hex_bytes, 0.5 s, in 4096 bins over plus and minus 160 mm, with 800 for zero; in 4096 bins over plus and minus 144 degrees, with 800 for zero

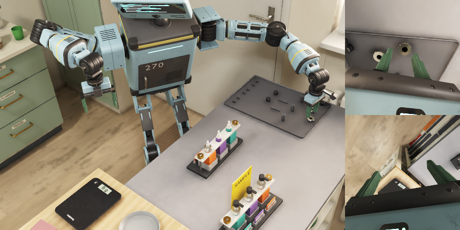R -363 1037 1359, 0 100 0, 95 0 30, 110. L 608 1308 1581, 0 100 1, -76 1 -65, 46. Base. Camera 1362, -4 63 78, 100 6 0

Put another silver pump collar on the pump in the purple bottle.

80080080080080080000082483F9957FC805792947800800800
